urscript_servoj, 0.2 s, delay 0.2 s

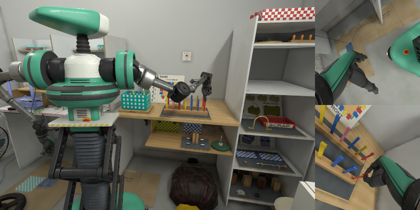R joints 18 60 25 60 53 -67 -32, 428 -741 936, -4 -17 -99, 98 -21 0, 0, tips 15 39 124, 16 56 125, 6 44 67, -10 40 59, -21 39 54. L joints 57 84 -125 113 -159 30 -106, 146 365 639, -50 2 -87, -87 0 50, 96, tips 15 12 123, 21 -106 124, 4 -106 125, -13 -107 122, -28 -104 102. Torso joints 279. Base. Camera -808 -331 1281, 95 -3 -30, -3 -100 0
servoj([0.3205, 1.0436, 0.4361, 1.0453, 0.9248, -1.1731, -0.5530]) # right
rq_move(255) # right
set_thumb([0.015, 0.039, 0.124]) # right
set_index([0.016, 0.056, 0.125]) # right
set_middle([0.006, 0.044, 0.067]) # right
set_ring([-0.010, 0.040, 0.059]) # right
set_little([-0.021, 0.039, 0.054]) # right
servoj([0.9993, 1.4576, -2.1782, 1.9793, -2.7683, 0.5307, -1.8439]) # left
rq_move(0) # left
set_thumb([0.015, 0.012, 0.123]) # left
set_index([0.021, -0.106, 0.124]) # left
set_middle([0.004, -0.106, 0.125]) # left
set_ring([-0.013, -0.107, 0.122]) # left
set_little([-0.028, -0.104, 0.102]) # left
set_torso([0.279])
set_base([0.000, 0.000, 0.0000])

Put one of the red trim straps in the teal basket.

servoj([0.4287, 1.1509, 0.3953, 1.0807, 0.9494, -1.3151, -0.5021]) # right
set_thumb([0.016, 0.049, 0.121]) # right
set_index([0.017, 0.046, 0.122]) # right
set_middle([0.006, 0.045, 0.064]) # right
set_ring([-0.010, 0.041, 0.058]) # right
set_little([-0.021, 0.041, 0.052]) # right
